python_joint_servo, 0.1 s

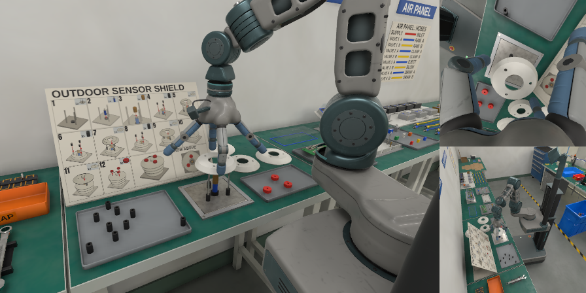R joints 8 -52 1 127 0 52 55, 430 178 123, 0 0 -100, 98 -19 0, 120, tips 0 -70 158, 124 0 138, 0 69 158, -124 0 139. Torso joints 538. Base. Camera -136 396 411, 85 -34 -40, -35 -94 5
arm.servo_j([0.145, -0.916, 0.015, 2.215, -0.005, 0.912, 0.965])
arm.gripper.move(0.120)
arm.move_thumb(0.000, -0.070, 0.158)
arm.move_index(0.124, 0.000, 0.138)
arm.move_middle(0.000, 0.069, 0.158)
arm.move_ring(-0.124, 0.000, 0.139)
torso.move(0.538)
base.move(0.000, 0.000, 0.000)

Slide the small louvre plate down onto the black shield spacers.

arm.servo_j([0.148, -0.908, 0.054, 2.229, -0.005, 0.858, 0.955])
arm.gripper.move(0.111)
arm.move_thumb(0.000, -0.065, 0.158)
arm.move_middle(0.000, 0.065, 0.158)
arm.move_ring(-0.124, 0.000, 0.138)
